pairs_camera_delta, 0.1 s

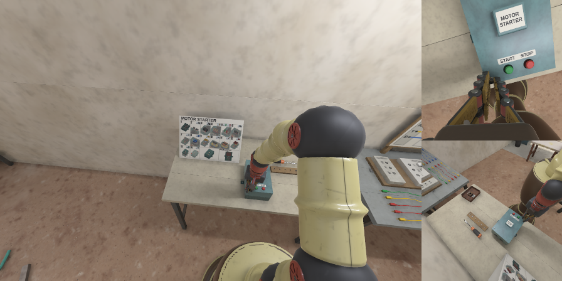R 213 260 908, 0 67 74, 94 24 -22, 8. Base. Camera 972, 0 -67 -75

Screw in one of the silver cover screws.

position x=-3 y=-1 z=+1 rotation rx=-0.1 ry=+21.4 rz=+23.8 grip=-7 | base forward=+0 left=+0 turn_left=+0.0
